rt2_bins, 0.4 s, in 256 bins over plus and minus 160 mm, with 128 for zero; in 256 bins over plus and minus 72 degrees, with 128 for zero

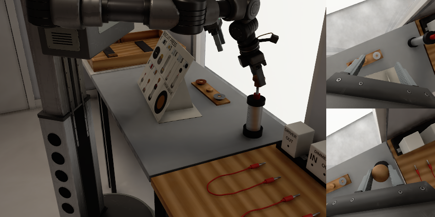R 622 129 227, 32 18 -93, 48 -88 0, 42. L 441 354 268, 34 3 -94, 9 -100 0, 84. Base. Camera 689 -1084 748, -30 83 -47, 95 32 -2

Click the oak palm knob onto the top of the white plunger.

0 128 128 123 128 128 128 180 128 128 128 128 128 128 60 128 128 128
